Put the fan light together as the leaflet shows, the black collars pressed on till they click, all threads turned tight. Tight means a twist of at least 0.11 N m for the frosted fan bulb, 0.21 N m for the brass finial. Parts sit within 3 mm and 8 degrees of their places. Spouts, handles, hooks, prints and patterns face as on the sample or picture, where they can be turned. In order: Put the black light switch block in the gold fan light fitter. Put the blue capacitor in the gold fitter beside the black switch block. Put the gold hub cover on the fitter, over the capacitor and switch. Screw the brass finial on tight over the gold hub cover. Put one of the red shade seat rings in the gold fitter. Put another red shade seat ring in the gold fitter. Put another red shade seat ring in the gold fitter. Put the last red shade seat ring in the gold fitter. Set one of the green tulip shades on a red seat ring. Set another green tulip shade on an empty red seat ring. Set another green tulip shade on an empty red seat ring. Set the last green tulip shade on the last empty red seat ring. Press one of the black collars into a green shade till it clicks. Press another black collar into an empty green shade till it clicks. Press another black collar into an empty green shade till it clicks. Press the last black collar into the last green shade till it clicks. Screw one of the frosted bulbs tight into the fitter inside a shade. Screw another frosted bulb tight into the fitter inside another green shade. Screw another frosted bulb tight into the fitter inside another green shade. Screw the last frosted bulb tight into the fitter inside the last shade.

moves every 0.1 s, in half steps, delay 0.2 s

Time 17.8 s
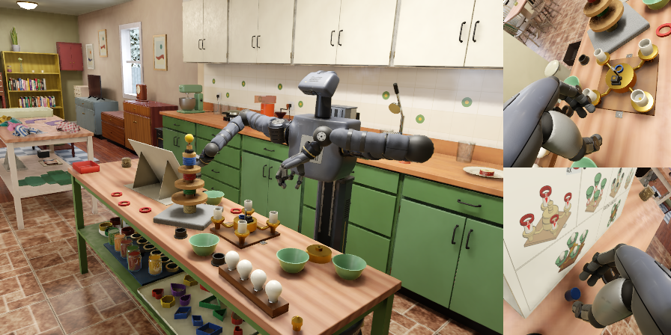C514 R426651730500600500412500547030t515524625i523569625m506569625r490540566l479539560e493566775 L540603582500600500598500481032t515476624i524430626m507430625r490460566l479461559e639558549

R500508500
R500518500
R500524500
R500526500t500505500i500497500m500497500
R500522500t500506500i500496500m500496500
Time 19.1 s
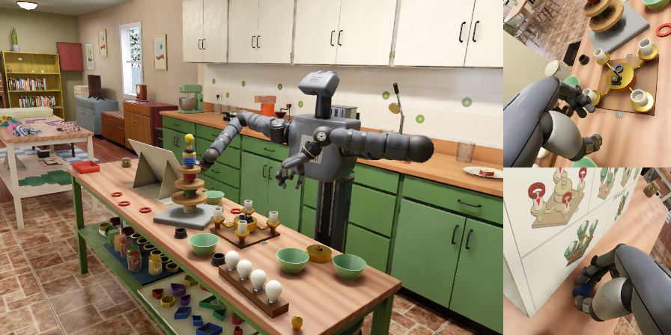C514 R426658730500600500412500547015t515532625i524562626m507563625r490540566l479539560e490567772 L540603582500600500598500481032t515476624i524430626m507430625r490460566l479461559e639558549

Ri499495498r500500497
R500498500i499494498m500493497r500500497l501501497
R502488498r500500497
R504472492500498502500t500511497r500500497l500500498
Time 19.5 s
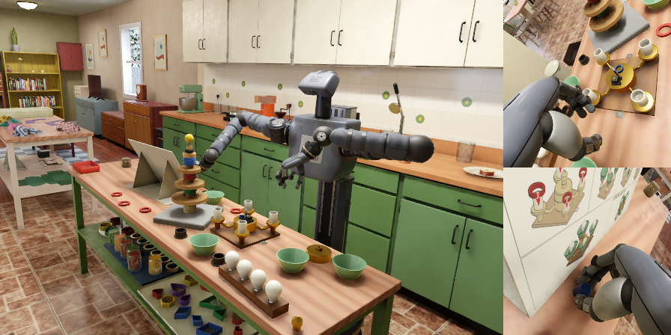C514 R426658730500600500412500547013t515535624i523562625m506563625r490540563l479539557e490567772 L540603582500600500598500481032t515476624i524430626m507430625r490460566l479461559e639558549

R507454478500492502500r500500497l500500498
R514442461500488500500
R520432443500484500500m499494498r500501497l500501498e510502506
R525426433500482500500e506504504
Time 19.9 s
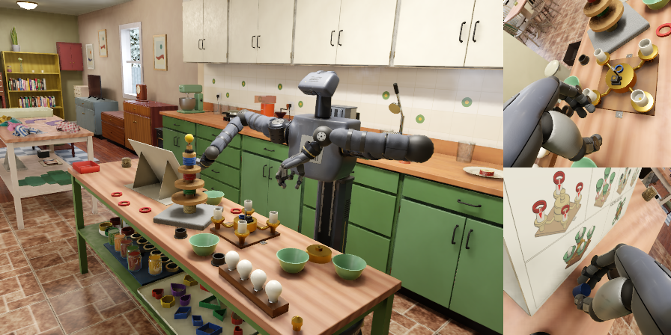C514 R427653728500600500411499545013t515534624i523562625m507562625r490540560l479540554e492566774 L540603583500600500598500481032t515476624i524430626m507430625r490460566l479461559e639558549

R529426427500480498500t501513496i499494498l500501498e500506502
R531430423500480498500t501514495i499493498m500493497r500501499
R533432421500480500500t501516495i499492498m500492497l500501499
R535436421500478500500t501516494r499501499
